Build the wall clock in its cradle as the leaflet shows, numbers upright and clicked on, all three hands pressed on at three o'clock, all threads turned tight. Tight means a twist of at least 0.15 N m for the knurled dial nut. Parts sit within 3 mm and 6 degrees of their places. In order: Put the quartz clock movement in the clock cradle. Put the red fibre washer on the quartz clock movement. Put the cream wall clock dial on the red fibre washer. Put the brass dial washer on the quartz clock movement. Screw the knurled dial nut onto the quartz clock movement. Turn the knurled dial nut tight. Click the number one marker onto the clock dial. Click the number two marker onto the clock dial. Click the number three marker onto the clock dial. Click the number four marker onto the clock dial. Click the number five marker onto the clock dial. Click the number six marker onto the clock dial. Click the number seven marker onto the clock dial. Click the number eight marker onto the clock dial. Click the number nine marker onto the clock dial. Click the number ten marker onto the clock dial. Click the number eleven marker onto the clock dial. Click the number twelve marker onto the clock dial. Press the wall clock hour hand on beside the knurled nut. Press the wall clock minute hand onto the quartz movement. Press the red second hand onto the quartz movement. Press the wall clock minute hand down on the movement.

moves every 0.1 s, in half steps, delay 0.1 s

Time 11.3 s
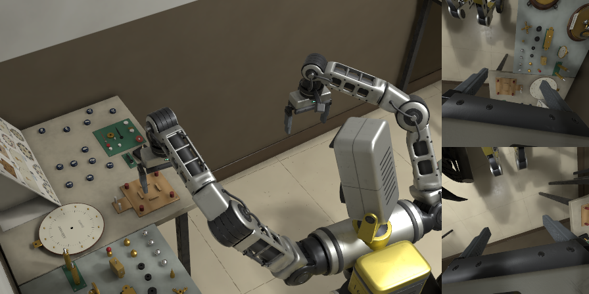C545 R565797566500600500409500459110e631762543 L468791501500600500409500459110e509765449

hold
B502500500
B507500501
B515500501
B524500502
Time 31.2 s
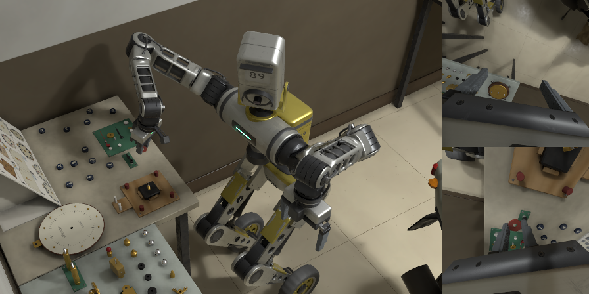C545 R436854592480597512451500413025e432793656 L553791463500600500563500423110e592765516

R530504376486500477500e492500408
R526504388487500479500e495508417
R518512422489500487500e497512442
R507518460493500492500e497512472
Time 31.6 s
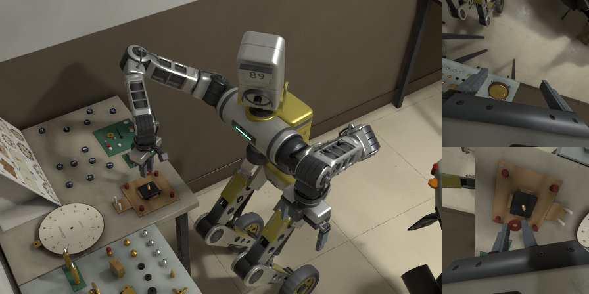C545 R443854566496600503451501413025e430792635 L553791463500600500563500423110e592765516

R501514485
hold
hold
hold
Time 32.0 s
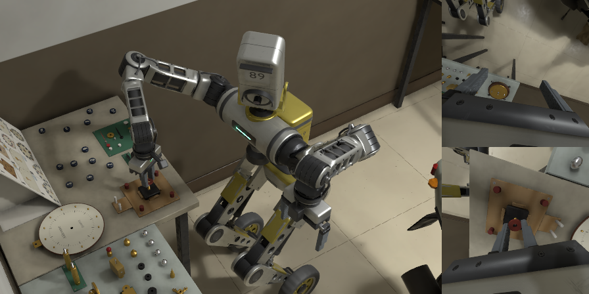C545 R444856561500600500451500413025e430794631 L553791463500600500563500423110e592765516

R497506503504500507500
R495514504506500513500
R496524501506500511500
R498530501
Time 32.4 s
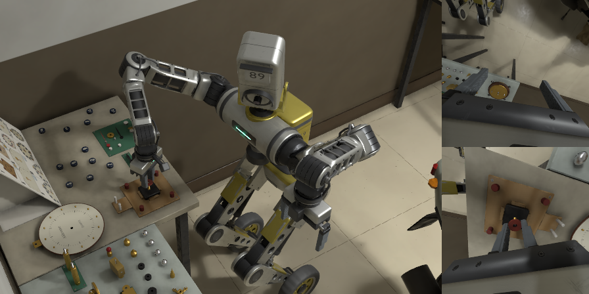C545 R443858561495600503451500413025e430793630 L553791463500600500563500423110e592765516

R500532500
R500528500
R500516500
hold
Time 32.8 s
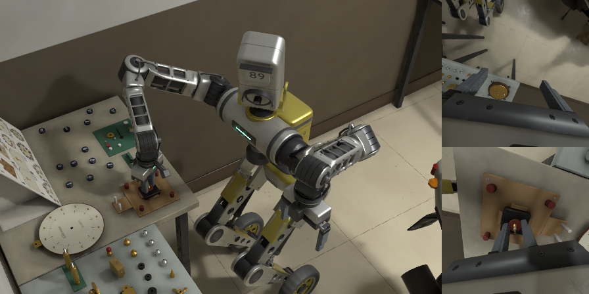C545 R443865561494600503451500413025e430795628 L553791463500600500563500423110e592765516

hold
R500500500500500500510
hold
hold
hold
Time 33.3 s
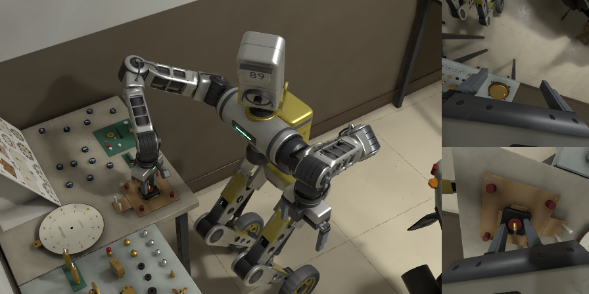C545 R443865561494600503451500413035e430796628 L553791463500600500563500423110e592765516

R500498500
R500484500
R497466499500502500500
R486454490496508501500
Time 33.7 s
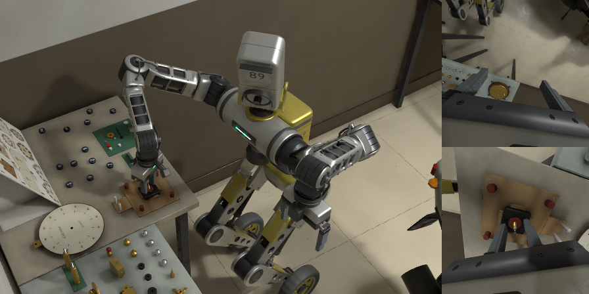C545 R443862561494600503451500413035e430795628 L553791463500600500563500423110e592765516

R468450475492514503500
R435464452489522504500
R407482432484530508494e504502469
R394496422482536508500e506508456
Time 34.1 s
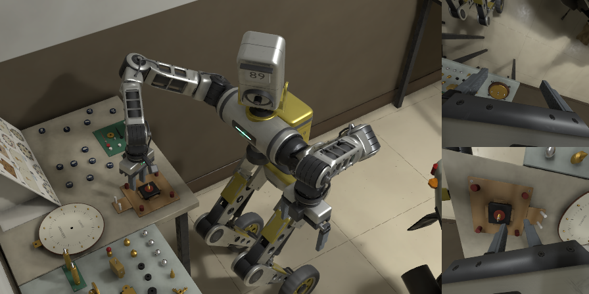C545 R433854554492600498441493420035e431793628 L553791463500600500563500423110e592765516

R391504421480538511500
R397522427481536513500
R411540437485532511500
R444546460491522510500
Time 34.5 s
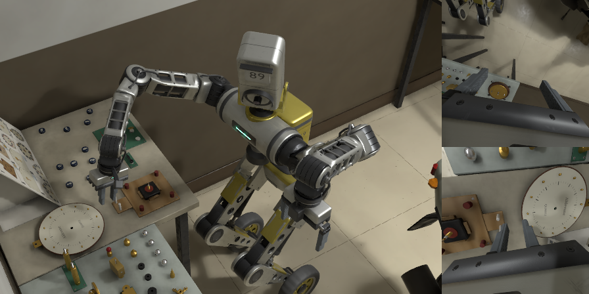C545 R412856538483598488423479440029e432797617 L553791463500600500563500423110e592765516

R477542482494512506500
R494526496
R498510501499502503500
hold
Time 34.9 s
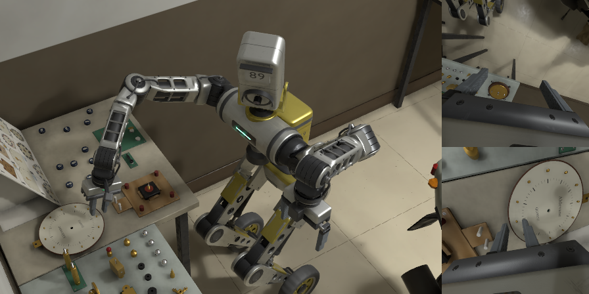C545 R407863534478597486419474448029e432802612 L553791463500600500563500423110e592765516

hold
R500510500
R499518498
R499522498
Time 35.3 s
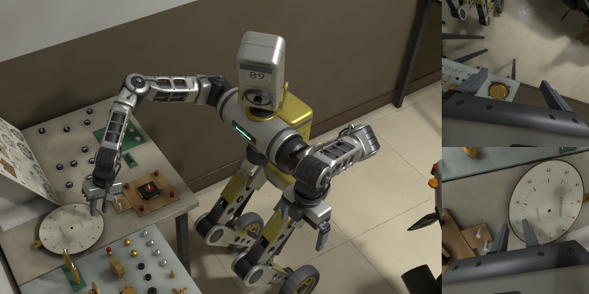C545 R407864534478597486419474448029e432802612 L553791463500600500563500423110e592765516

R500516500
R500510500
hold
hold
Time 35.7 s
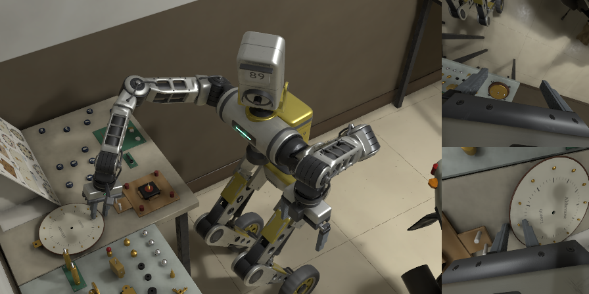C545 R407867534478597486419474448029e431803612 L553791463500600500563500423110e592765516

R500500500500500500471
hold
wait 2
R500498500
R500484500
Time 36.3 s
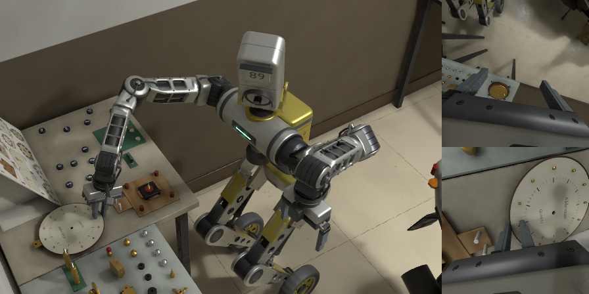C545 R407867534478597486419474448019e432804612 L553791463500600500563500423110e592765516

R503466501
R510446505
R522434514
R539440529
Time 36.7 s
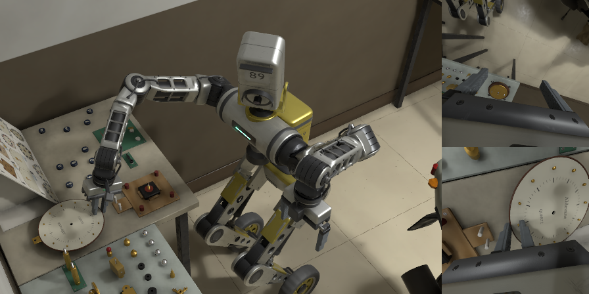C545 R408859535478597486419474447019e432799614 L553791463500600500563500423110e592765516

R558458542e501458548
R568478547e503462552
R571492548e501472548
R572500550e501478546
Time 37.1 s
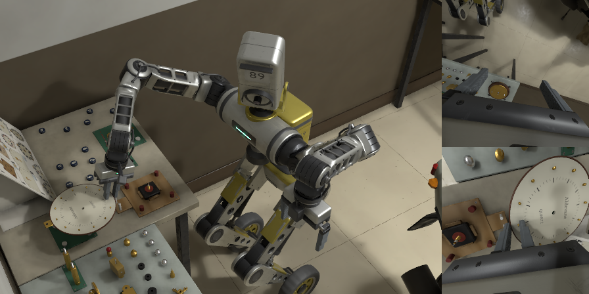C545 R419852542478596486419474448019e433792622 L553791463500600500563500423110e592765516

R569502549
R549508534
R527514518
R509512508
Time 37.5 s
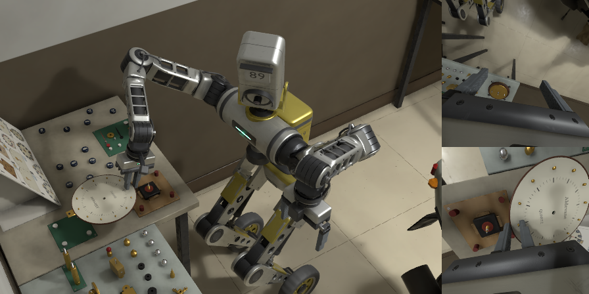C545 R432852552478596486419474447019e433789630 L553791463500600500563500423110e592765516

hold
hold
hold
R513500508
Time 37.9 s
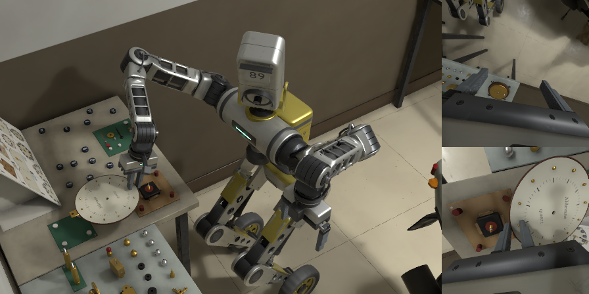C545 R433854553478597486419474448019e432789630 L553791463500600500563500423110e592765516

R529500518
R549498532
R563498544
R572498550e511480526
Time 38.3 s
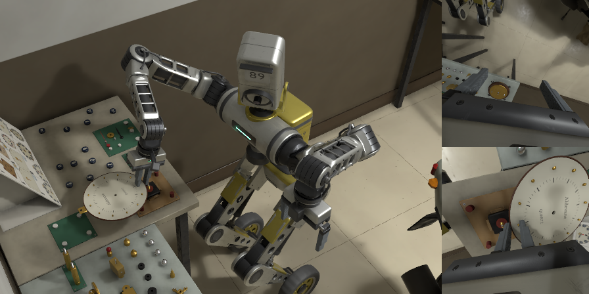C545 R441854558478597486419474448019e433788633 L553791463500600500563500423110e592765516

R572500550e511478521
R561500543e510482516
R549500534e508486510
R541502526e508490506
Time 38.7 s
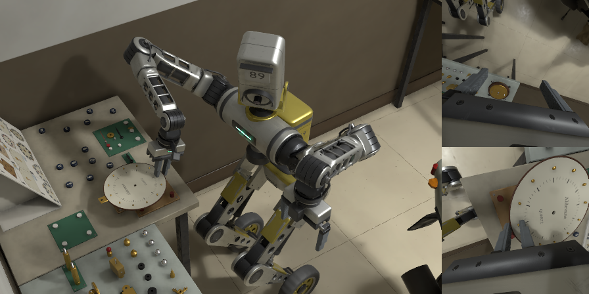C545 R455854568478597486419474448019e435784637 L553790463500600500563500423110e592765516

R535504524
R530512521
R524516515
R513520508
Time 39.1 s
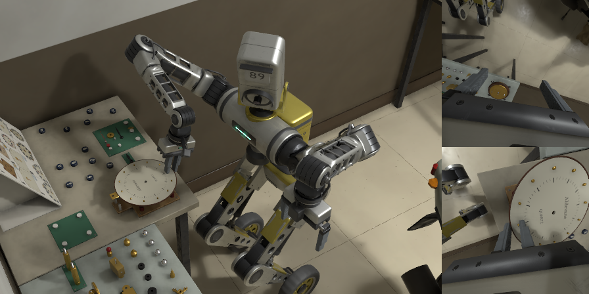C545 R462856573478597486419474448019e436782638 L553791463500600500563500423110e592765516

R505522503
R500522500
R500518500
R500510500
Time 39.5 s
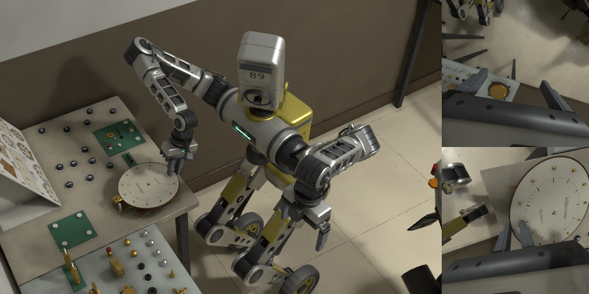C545 R463860573478597486419474447019e435783636 L553791463500600500563500423110e592765516

hold
hold
hold
R500504500
R500508500
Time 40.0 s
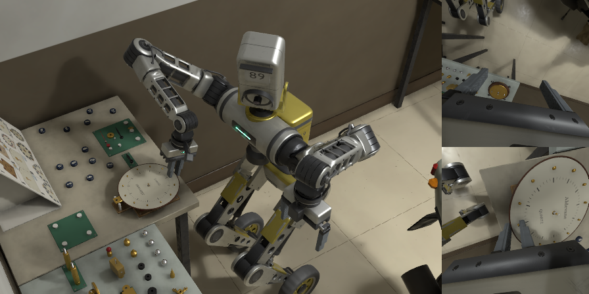C545 R463861573478597486419474448019e435784636 L553791463500600500563500423110e592765516

R500512500
R500510500
R500506500
hold
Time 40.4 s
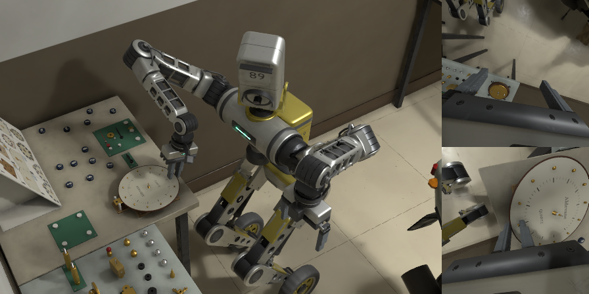C545 R463863573478597486419474447019e434785635 L553791463500600500563500423110e592765516

hold
hold
R500500500500500500511
hold
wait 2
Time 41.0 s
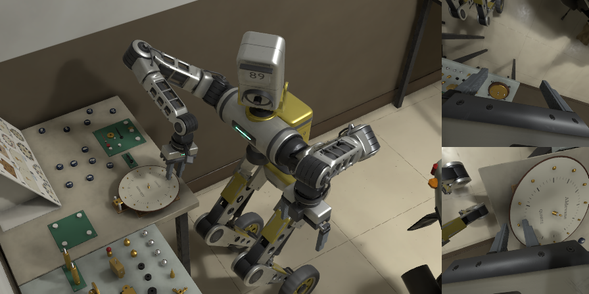C545 R463863573478597486419474447030e434785635 L553791463500600500563500423110e592765516

R500490500
R498474501
R486462520501502497500e505490545
R465456554504506494500
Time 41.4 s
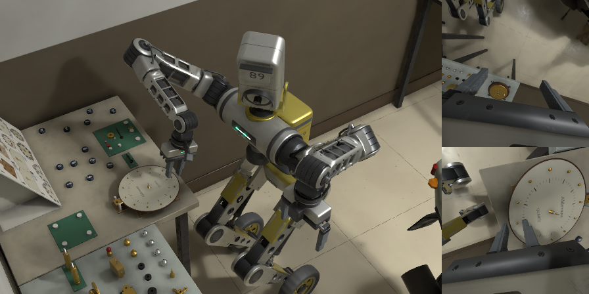C545 R463860574478597486419474447030e435784636 L553791463500600500563500423110e592765516

R446462584506506492503
R434478600505506490500
R428492606507508489500
R427500609507508489500e523586631
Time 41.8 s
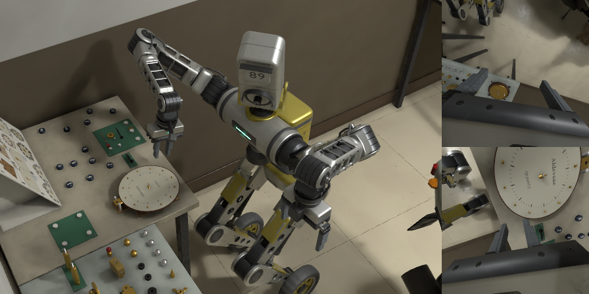C545 R451853591484598490415481451033e434791660 L553791463500600500563500423110e592765516

R425502610508506491500e534590621
R426502612508506491500
R426502612508508491500
R425504610507508489500
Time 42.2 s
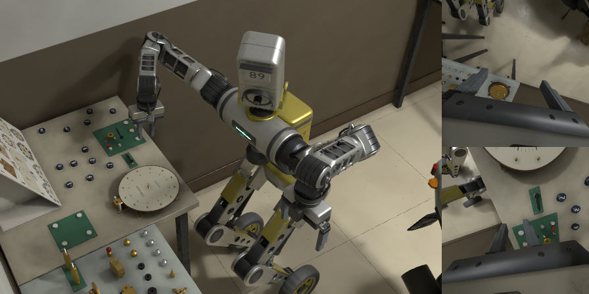C545 R435853614492600495412490454033e441810686 L553791463500600500563500423110e592765516

R428516605506508492500
R435536596506506492500
R453546573506506494500
R475546538505504496500
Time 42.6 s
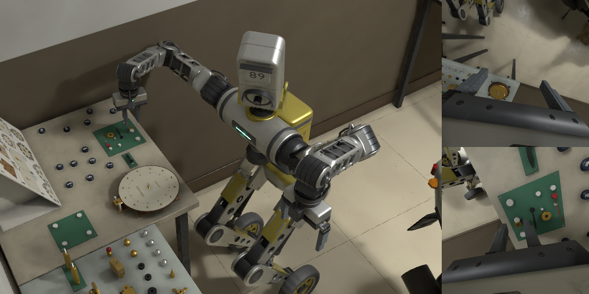C545 R421858635499600498409498458033e450827697 L553791463500600500563500423110e592765516

R492534513504502499500
R497516503
hold
hold
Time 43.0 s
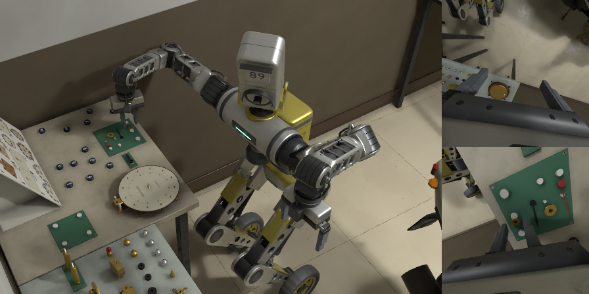C545 R419864638500600500408500460033e452830699 L553791463500600500563500423110e592765516

hold
R501502502490506495500
R501504502478512491500
R501506502466516488500
R501508502460520488500
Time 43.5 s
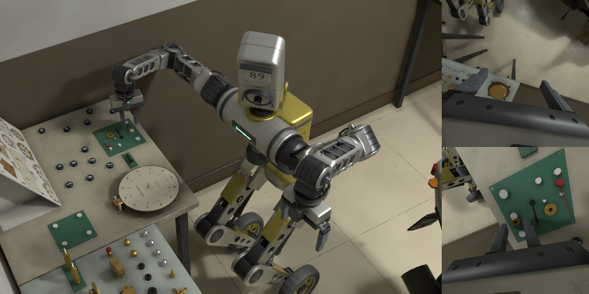C545 R419864638504599489406500465033e456835701 L553791463500600500563500423110e592765516

R500510500460520488500
R499512496465518491500
R499516496479510494500
R499520498
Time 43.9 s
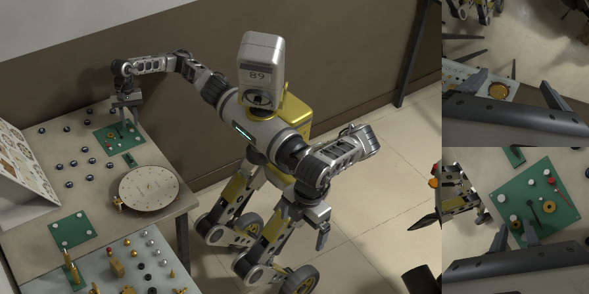C545 R419866638508593464403500477033e463842704 L553791463500600500563500423110e592765516

R502514499
R502506499500500500467
hold
hold
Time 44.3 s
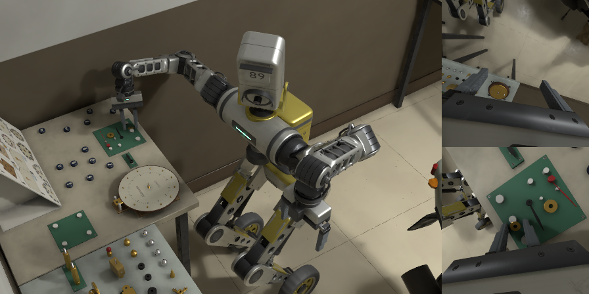C545 R419869638509592461402500478020e465843704 L553791463500600500563500423110e592765516

hold
R501498502
R501486502
R501468497503500501500
R506444479507500502500
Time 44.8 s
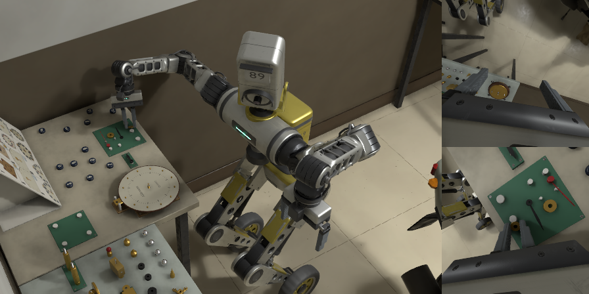C545 R419867638509592461402500478020e465843704 L553791463500600500563500423110e592765516

R513430456511500503500
R524442427514500504500
R531464403516500503500
R535482391516500503500
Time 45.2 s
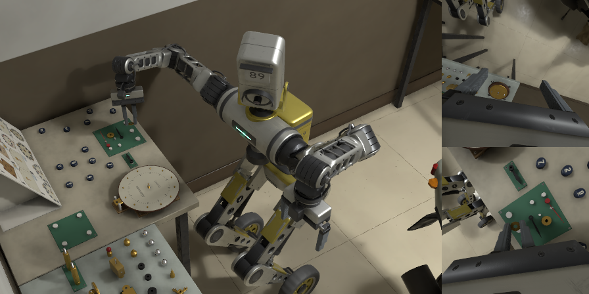C545 R423855627506595469402500478020e456833701 L553791463500600500563500423110e592765516

R536494387513500502500
R536500387513500502500
R536502387514500504500e436406399
R535502385514500504500e446406383
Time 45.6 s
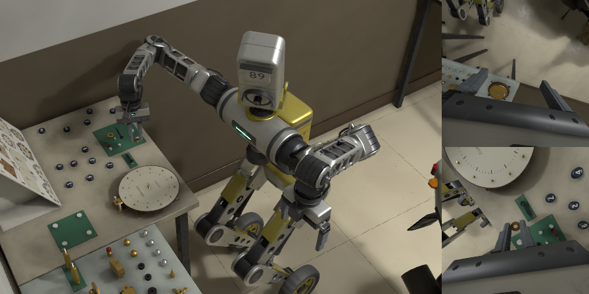C545 R430853603505598481402500478020e440815686 L553791463500600500563500423110e592765516

R535500385514500504500e459416370
R536502387513500502500e470432360
R534502387513500502500e483446356
R533502390512500504500e495458360
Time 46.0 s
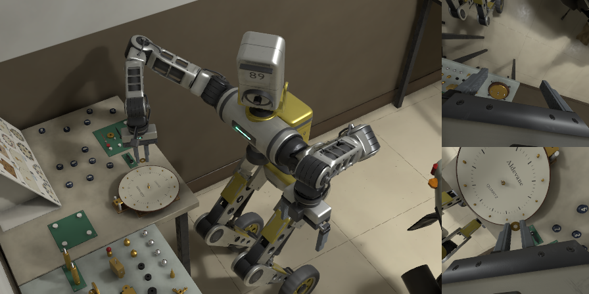C545 R438854579502600492402500478020e431797659 L553791463500600500563500423110e592765516

R530502401512500504500e506472373
R520508434507500502500
R508514468
R501510489500500500500
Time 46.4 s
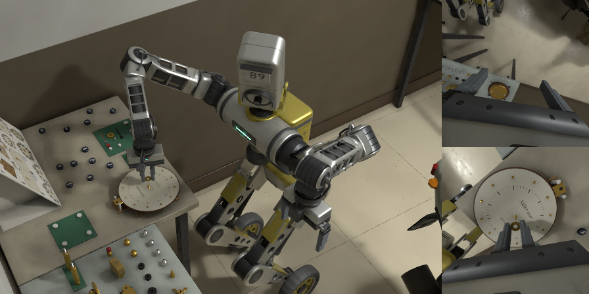C545 R444855562500600500402500478020e431790633 L553791463500600500563500423110e593765516

hold
hold
R498500501
hold
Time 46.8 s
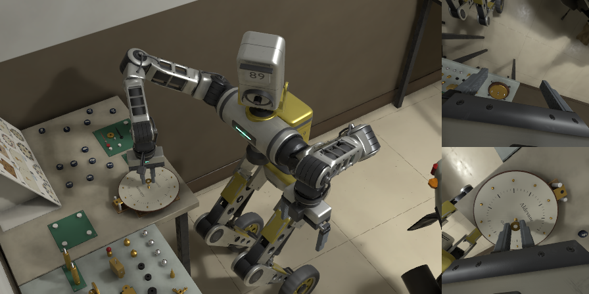C545 R444856561500600500402500478020e431791631 L553791463500600500563500423110e592765516

hold
R499508498504500501500
R499516498507500502500
R499524498
R500526500
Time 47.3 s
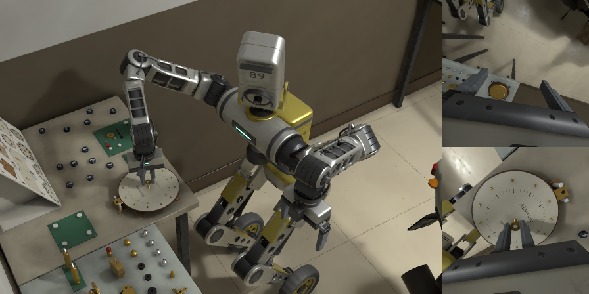C545 R444858561500600503402500478020e431791629 L553791463500600500563500423110e592765516

R501526502
R500522500
R500512500
hold
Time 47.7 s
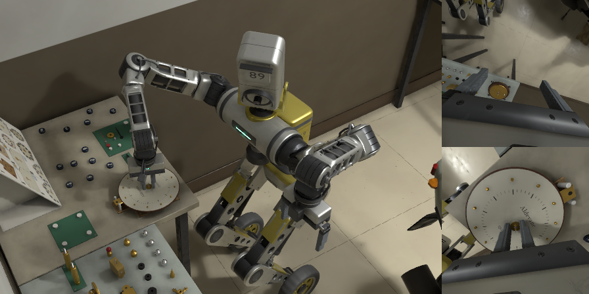C545 R444863561499600503402500478020e431793628 L553791463500600500563500423110e592765516

hold
R500500500502500499511
hold
hold
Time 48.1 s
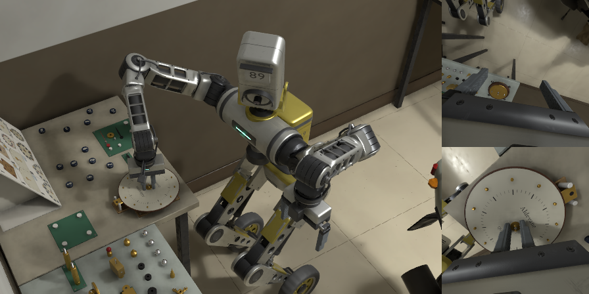C545 R444863561499600504402500478030e431793628 L553791463500600500563500423110e592765516

hold
R500494500
R500480500
R492464509498494501500
R484456527498480501500
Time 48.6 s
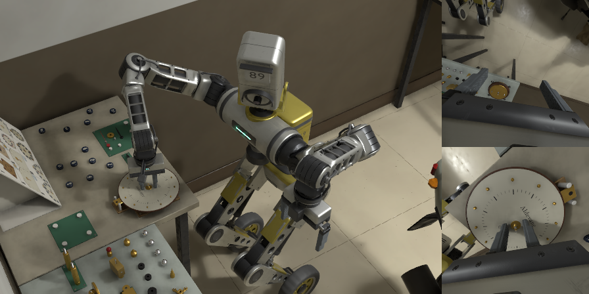C545 R444861561499600504402500478031e431793628 L553791463500600500563500423110e592765516

R467464553500464500500
R450478578500450500500e494510589
R440490596499442498504e496522607
R438496603499438498500
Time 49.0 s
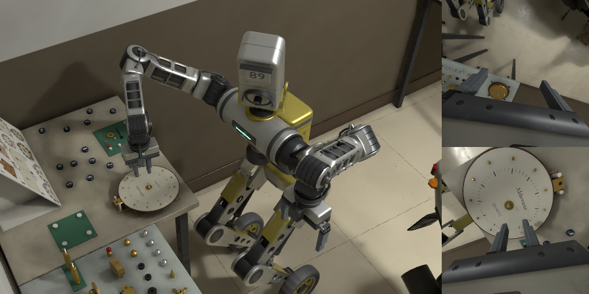C545 R437854571498600503410500455031e430793641 L553791463500600500563500423110e592765516

R438500603500436500500
R437500601500436500500
R437500601499436498500
R437500601499438498500e526542584
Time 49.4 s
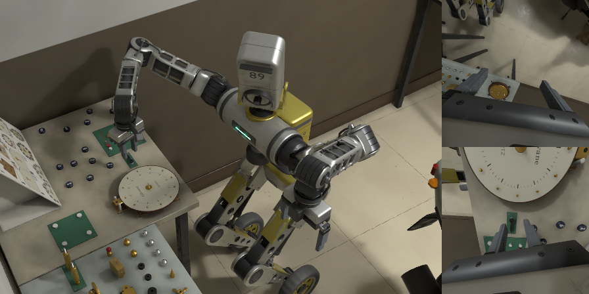C545 R424853593498600501440500420035e431802664 L553791463500600500563500423110e592765516

R435502602500438500500e529540573
R437504601502436499500e530538564
R440514596502438499500
R445528586502442499500
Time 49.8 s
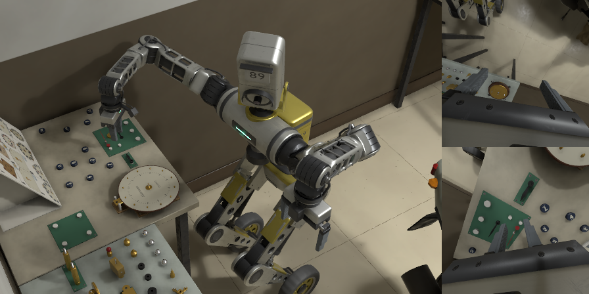C545 R410854615500600500481499402035e437811681 L553791463500600500563500423110e592765516

R460538564502456499500
R481538532500474500500
R494528508501488502500
hold
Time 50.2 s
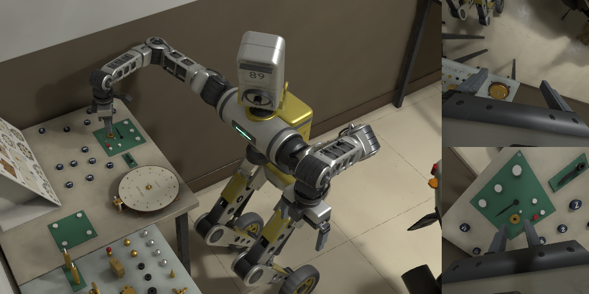C545 R402861628500600499513499401035e441818688 L553791463500600500563500423110e592765516

R499504498
R499500498500500500500
hold
R500508500500502500500
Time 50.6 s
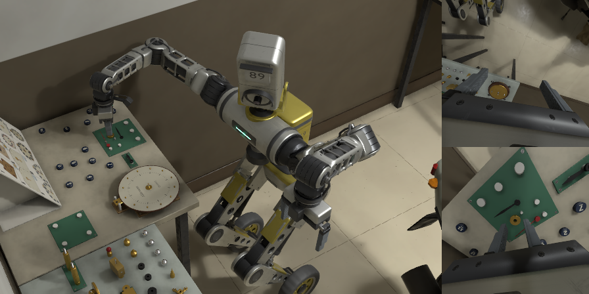C545 R402863628500600500515500401035e441818688 L553791463500600500563500423110e592765516

R500524500500504500500
R500534500500504500500
R500532500
R500522500
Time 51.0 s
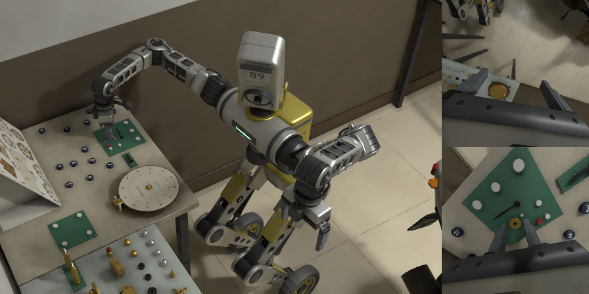C545 R402868628500600500513500401035e441819688 L553791463500600500563500423110e592765516

hold
R500502500500500500466
hold
hold
